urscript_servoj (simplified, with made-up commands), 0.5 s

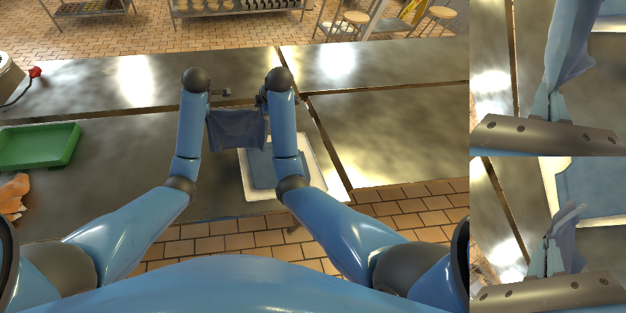R joints -11 35 98 0 -109 -84, 657 -108 316, 40 8 -91, -91 -6 -41, 7. L joints -12 35 98 -8 -110 99, 657 117 318, 41 4 -91, -91 -1 -41, 8. Torso joints 841. Base. Head 0 57. Camera 100 -1 853, 54 0 -84, 0 -100 0
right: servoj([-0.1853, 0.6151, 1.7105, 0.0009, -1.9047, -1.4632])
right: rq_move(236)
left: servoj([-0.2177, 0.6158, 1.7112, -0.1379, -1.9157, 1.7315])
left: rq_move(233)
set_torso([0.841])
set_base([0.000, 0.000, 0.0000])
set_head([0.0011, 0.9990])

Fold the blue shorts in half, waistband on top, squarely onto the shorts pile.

right: servoj([-0.1875, 0.6149, 1.7128, -0.0012, -1.9061, -1.4632])
right: rq_move(239)
left: servoj([-0.2162, 0.6144, 1.7152, -0.1374, -1.9167, 1.7323])
left: rq_move(243)
set_base([0.030, -0.141, 0.0525])
set_head([-0.0004, 0.9986])
